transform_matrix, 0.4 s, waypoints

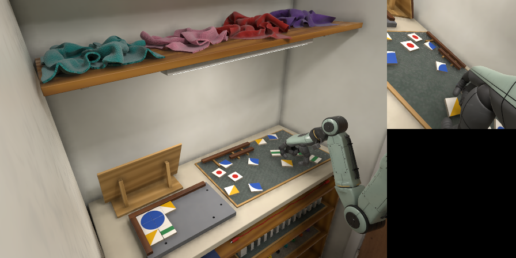R 484 -11 65, 4 1 -100, 97 22 4, 34, tips 21 20 134, 21 93 136, 8 52 90, -14 49 80. Camera -152 783 769, 79 -38 -48, -46 -89 -6
matrix: -0.222 0.974 0.035 0.484 0.975 0.222 0.011 -0.011 0.003 0.037 -0.999 0.065; gripper: 0.034; thumb: 0.021 0.020 0.134; index: 0.021 0.093 0.136; middle: 0.008 0.052 0.090; ring: -0.014 0.049 0.080

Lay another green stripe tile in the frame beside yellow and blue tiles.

matrix: -0.226 0.974 -0.001 0.486 0.974 0.226 -0.004 -0.159 -0.004 -0.002 -1.000 0.047; middle: 0.008 0.052 0.089
